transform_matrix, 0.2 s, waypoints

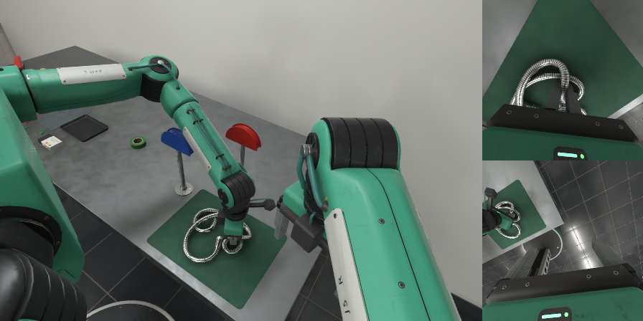R 409 -369 1200, 0 0 -100, 0 -100 0, 110. L 478 -110 875, -1 1 -100, -69 -73 0, 11. Camera 173 -466 1590, 50 56 -66, 77 -64 4
right matrix: 1.000 0.000 -0.002 0.409 0.000 -1.000 0.001 -0.369 -0.002 -0.001 -1.000 1.200; gripper: 0.110
left matrix: 0.727 -0.687 -0.007 0.478 -0.687 -0.727 0.005 -0.110 -0.009 0.001 -1.000 0.875; gripper: 0.011

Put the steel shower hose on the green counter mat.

right matrix: 1.000 0.000 -0.001 0.409 0.000 -1.000 0.000 -0.369 -0.001 0.000 -1.000 1.200
left matrix: 0.703 -0.711 -0.007 0.478 -0.711 -0.703 0.006 -0.109 -0.010 0.001 -1.000 0.872; gripper: 0.000
